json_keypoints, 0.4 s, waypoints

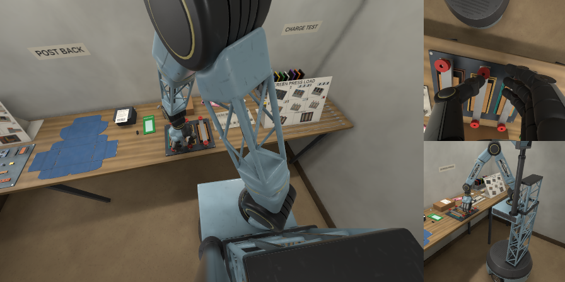R 455 295 84, 1 0 -100, -23 97 0, 38, tips 0 -32 176, 30 29 178, 0 29 178, -30 29 178. Base. Camera 8 194 806, 52 -7 -85, -14 -99 0
{"arm": {"points": [454.6, 295.0, 203.8, 461.8, 266.9, 83.8, 448.7, 323.2, 83.7], "thumb": [0.0, -31.9, 175.6], "index": [30.3, 29.3, 177.9], "middle": [0.0, 29.3, 178.1], "ring": [-30.3, 29.3, 178.4]}, "base": [0.0, 0.0, 0.000]}

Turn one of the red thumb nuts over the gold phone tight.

{"arm": {"points": [455.8, 276.6, 202.3, 480.9, 261.3, 82.5, 431.7, 291.3, 82.2], "thumb": [0.0, -32.0, 175.6], "index": [30.3, 29.6, 178.0], "middle": [0.0, 28.6, 178.3], "ring": [-30.3, 29.6, 178.5]}, "base": [-0.1, 0.0, 0.000]}
